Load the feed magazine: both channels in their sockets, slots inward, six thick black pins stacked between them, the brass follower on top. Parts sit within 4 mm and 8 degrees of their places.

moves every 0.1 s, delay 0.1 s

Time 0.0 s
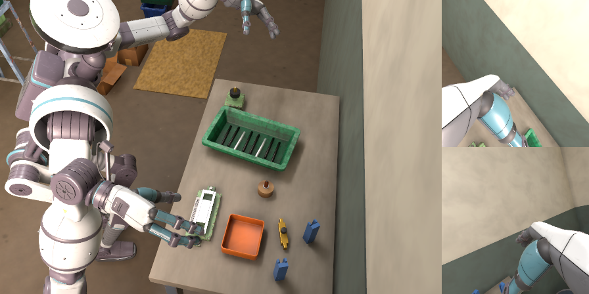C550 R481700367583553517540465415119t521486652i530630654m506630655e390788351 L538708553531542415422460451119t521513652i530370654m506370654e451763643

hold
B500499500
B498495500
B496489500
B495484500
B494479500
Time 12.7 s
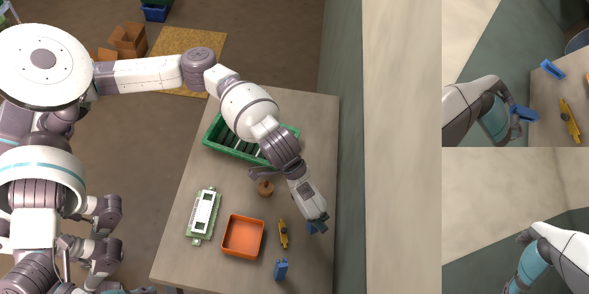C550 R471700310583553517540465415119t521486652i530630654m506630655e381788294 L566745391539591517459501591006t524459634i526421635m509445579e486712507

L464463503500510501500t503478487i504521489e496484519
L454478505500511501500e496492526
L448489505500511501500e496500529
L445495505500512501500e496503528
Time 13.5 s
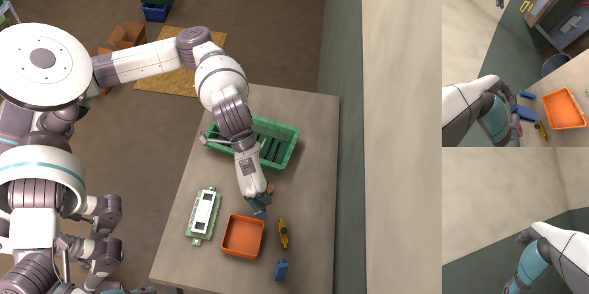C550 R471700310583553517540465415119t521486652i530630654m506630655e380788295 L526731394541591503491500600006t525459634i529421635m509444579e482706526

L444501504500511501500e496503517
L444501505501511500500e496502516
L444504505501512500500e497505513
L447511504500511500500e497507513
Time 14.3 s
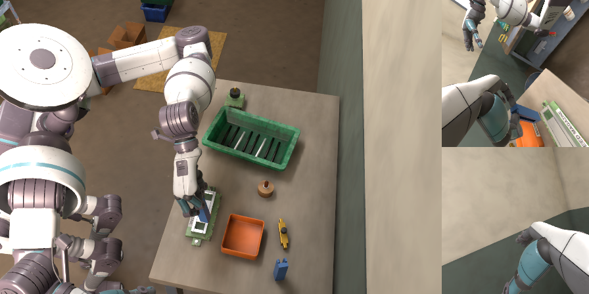C550 R471700310583553517540465415119t521486652i530630654m506630655e381788294 L488743398543590492518500598006t525459634i529421635m509444579e480714538

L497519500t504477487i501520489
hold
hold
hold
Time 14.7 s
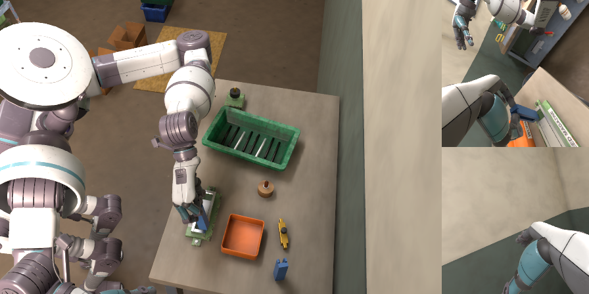C550 R471700310583553517540465415119t521486652i530630654m506630655e380788295 L487751398542590493519499598006t526459634i527421635m509444579e480719539

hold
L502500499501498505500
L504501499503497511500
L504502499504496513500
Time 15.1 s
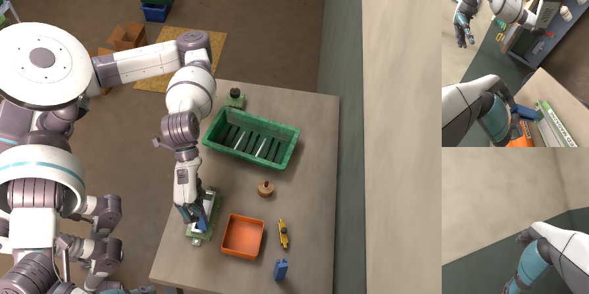C550 R471700310583553517540465415119t521486652i530630654m506630655e380788295 L487751398538592494517499599006t526459634i527421635m509444579e480719538

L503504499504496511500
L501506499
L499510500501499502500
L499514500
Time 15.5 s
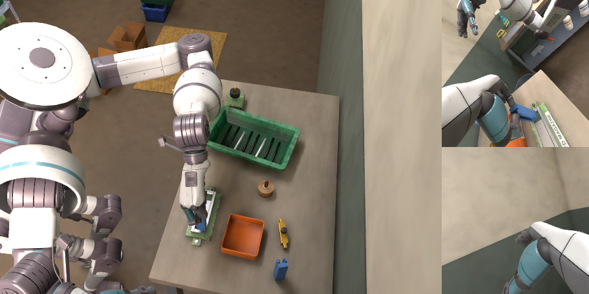C550 R471700310583553517540465415119t521486652i530630654m506630655e380788295 L488752398526596500513497599007t525459634i527421635m509444579e481719535

L499517500t502477488
L500514499
hold
L500509500
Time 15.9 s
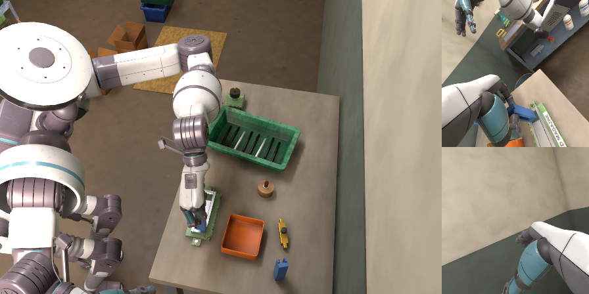C550 R471700310583553517540465415119t521486652i530630654m506630655e380788295 L487754397526597500513497599007t524459634i527421635m509444579e481720535

hold
hold
hold
L501500500
L501493501500500500500
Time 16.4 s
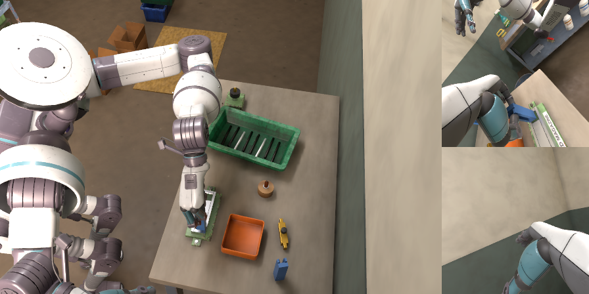C550 R471700310583553517540465415119t521486652i530630654m506630655e380788295 L487754397526597500513497599007t523459634i527421635m509444579e481721535

L500492500
hold
L499498500
hold
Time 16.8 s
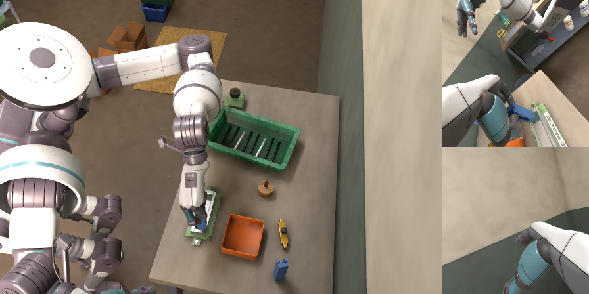C550 R471700310583553517540465415119t521486652i530630654m506630655e380788295 L487753398526597500513497599006t524459634i527421636m509444579e481720535

hold
hold
L498503500501504502500
L497507501502506505500e501503498
L498510501502505504500
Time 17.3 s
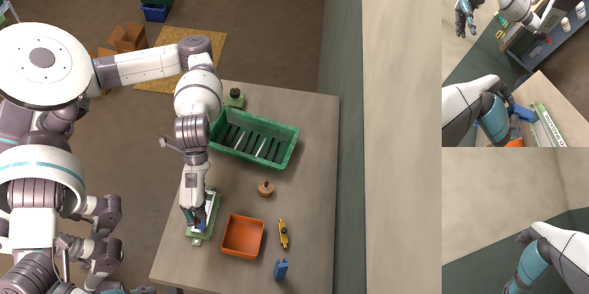C550 R471700310583553517540465415119t521486652i530630654m506630655e380788295 L487754398524597500517496599006t524459634i527421636m509444579e481720535

L500510500
L500510500
L499509500
L499505500
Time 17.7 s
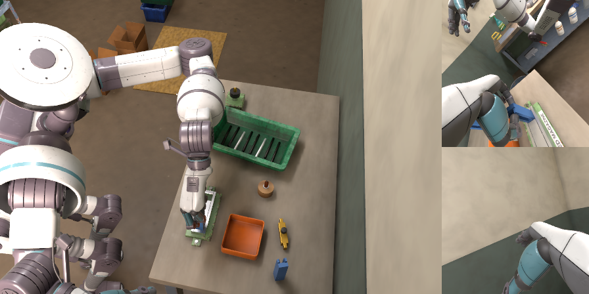C550 R471700310583553517540465415119t521486652i530630654m506630655e380788294 L487758398522598501520495598006t524459634i527421636m509444579e482723534

L500502500
hold
hold
Lt503483492i502517492
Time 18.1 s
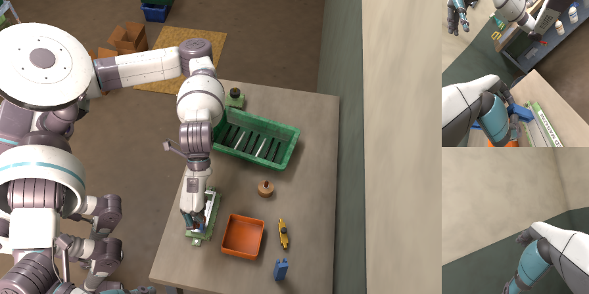C550 R471700310583553517540465415119t521486652i530630654m506630655e380788295 L487759398522598500519495598006t523459634i527421636m509444579e481723534

Lt501494498i501506498
Lt500501500i501500500
Li501499500
Lt500501500
L500502500t500501500i499499500
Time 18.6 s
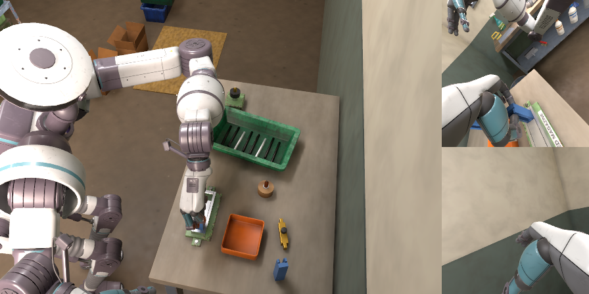C550 R471700310583553517540465415119t521486652i530630654m506630655e380788295 L487759398522598500519495598008t523460634i527420636m509444579e481724534

Lt500503500i499497500
Lt501509500i499493499m500501504
Lt501512500i499491499m500500507
Lt501510501m500500507
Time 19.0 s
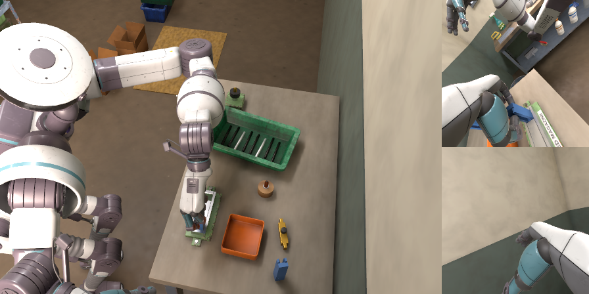C550 R471700310583553517540465415119t521486652i530630654m506630655e380788295 L487759398522598501519495598011t523462634i526417636m509444579e481724534

Lt500505499i499498500m500500507
Lm500501506
Lt500500499m500501505
hold
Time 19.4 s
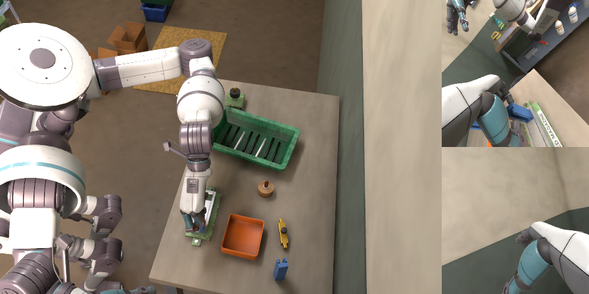C550 R471700310583553517540465415119t521486652i530630654m506630655e380788295 L487760398522598501519495598025t524473633i525410635m509445590e481724534

L500499500
L498493500
L497485499m500500501
L498474498499499500500
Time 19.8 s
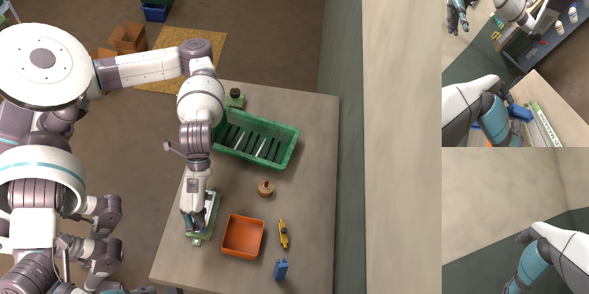C550 R471700310583553517540465415119t521486652i530630654m506630655e380788295 L486758398522598501519495598025t524473633i525410635m509446592e481723534

L503467495497499499500
L516474489492498497500e500495499
L530487482487497495500e500509501
L537497480484496494500
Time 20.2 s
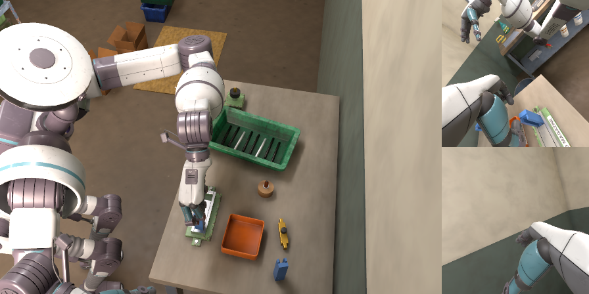C550 R471700310583553517540465415119t521486652i530630654m506630655e380788295 L487748396523597497519498598025t524473633i525410635m509446593e482719533

L538501479484495494500
L541501476486494496500
L544501473489493498500
L546502470495492500500e507504472
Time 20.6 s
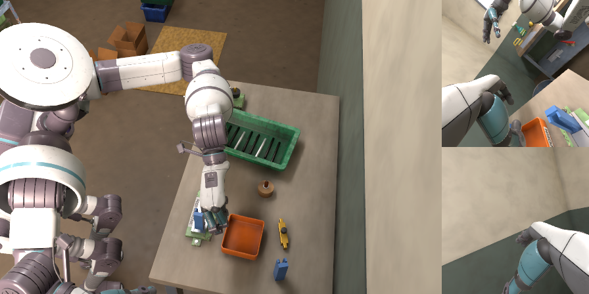C550 R471700310583553517540465415119t521486652i530630654m506630655e381788294 L505745385531592477511520597025t524473633i525410635m509446593e482728532

L546502469501491503500
L544500469507490505500
L542500471511490506500e507470445
L540501471513491507500e502454444
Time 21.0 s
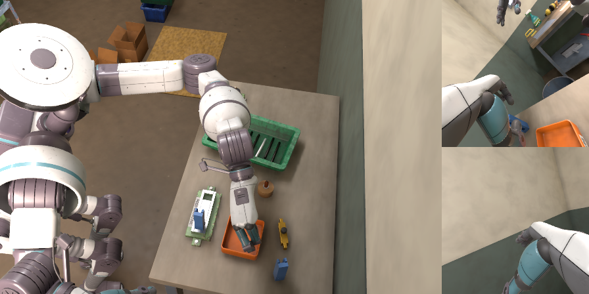C550 R471700310583553517539465415119t521486652i530630654m506630655e381788294 L524746372528594481498520598025t524473633i525411635m509446593e485726516

L538505473512492506500e498447443
L531511479509495503500e495461456
L521517487505497501500e496479471
L511512495e498490487
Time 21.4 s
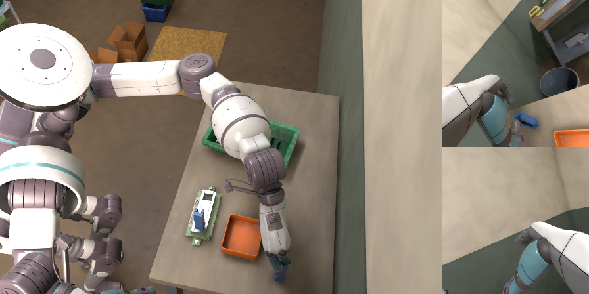C550 R471700310583553517539465415119t521486652i530630654m506630655e381788294 L538748362521598500487502599025t524473633i525411635m509446593e485709493

L504504499e499497498
hold
hold
L500501500
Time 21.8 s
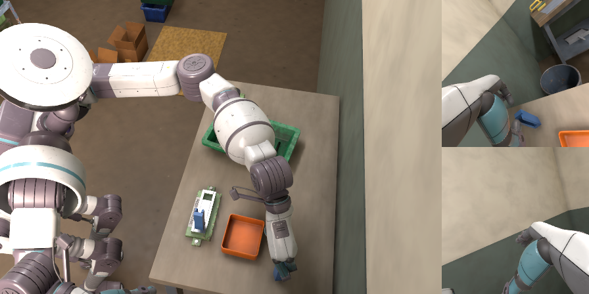C550 R471700310583553517540465415119t521486652i530630654m506630655e381788294 L541751360521598502486501599025t524473633i525411635m509446593e484706490

hold
hold
hold
hold
hold
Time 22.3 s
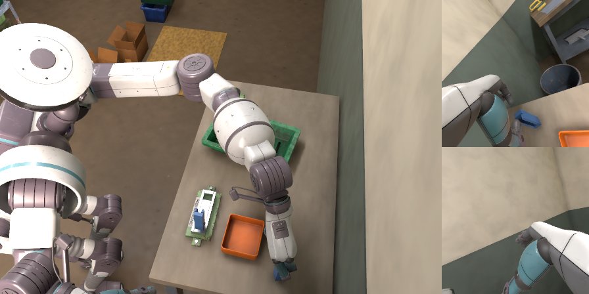C550 R471700310583553517540465415119t521486652i530630654m506630655e381788294 L541752360521598502486501599025t524473633i525411635m509446593e484706490

hold
L503512501
L505523501501500500500
L506526501
L505521500
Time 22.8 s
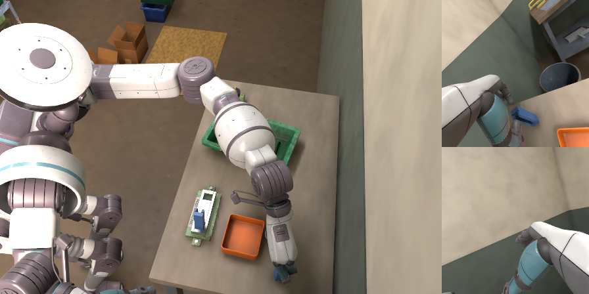C550 R471700310583553517540465415119t521486652i530630654m506630655e381788294 L542758361521598503486500599025t524473633i525411635m509446593e485709489

L502512500
L500504500
hold
hold
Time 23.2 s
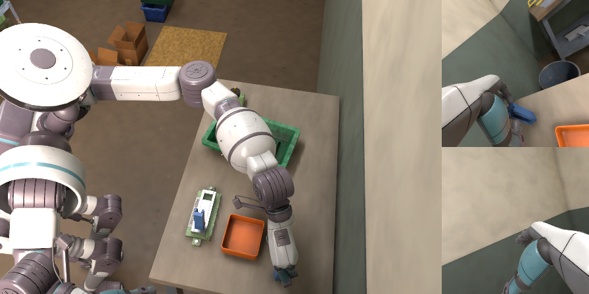C550 R471700310583553517540465415119t521486652i530630654m506630655e381788294 L543762361521598503486500599025t524473633i525411635m509446593e485713489

hold
Lt500498500i500502500
Lt500495500i501505500
hold
Li501505500
Lt500498500i500505500
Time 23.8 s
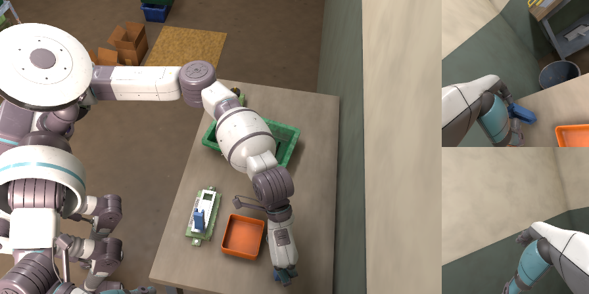C550 R471700310583553517540465415119t521486652i530630654m506630655e381788294 L543762361521598503486500599019t524469633i526415635m509446593e485713489

Li500505500
Lt500498500i500505500
Lt500497500i500499500
Lt500496500i500498500
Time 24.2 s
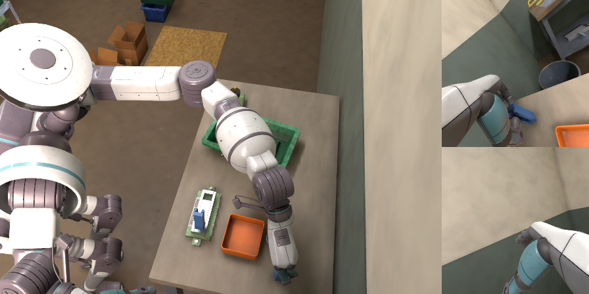C550 R471700310583553517540465415119t521486652i530630654m506630655e381788294 L543762361521598503486500599013t524467633i526420635m509446593e485713489

Lt500496500i500498500
Lt500497500
Lt500497500
hold
Lt500498500
